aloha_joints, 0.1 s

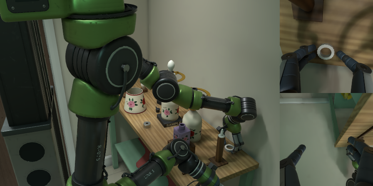R joints -29 -21 115 -52 -72 -52, 462 -129 67, 66 18 -73, -26 97 0, 107, tips 0 -63 145, 12 61 146, -12 61 146. L joints -16 41 37 -34 -95 -62, 651 118 18, 1 -4 -100, -17 98 -4, 53, tips 0 35 145, 12 -34 147, -12 -34 147. Torso joints 608. Base. Camera 26 -745 792, 21 87 -44, 97 -25 -3
[-0.275, 0.714, 0.651, -0.586, -1.663, -1.086, 0.42, 0.000, 0.035, 0.145, 0.012, -0.034, 0.147, -0.012, -0.034, 0.147, -0.512, -0.361, 1.999, -0.909, -1.256, -0.911, 0.85, 0.000, -0.063, 0.145, 0.012, 0.061, 0.146, -0.012, 0.061, 0.146, 0.608, 0.000, 0.000, 0.000]

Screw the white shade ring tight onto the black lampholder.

[-0.272, 0.717, 0.640, -0.577, -1.653, -1.085, 0.32, 0.000, 0.025, 0.145, 0.012, -0.029, 0.147, -0.012, -0.029, 0.147, -0.511, -0.360, 1.999, -0.908, -1.256, -0.912, 0.85, 0.000, -0.064, 0.145, 0.012, 0.061, 0.146, -0.012, 0.061, 0.146, 0.607, 0.000, 0.000, 0.000]
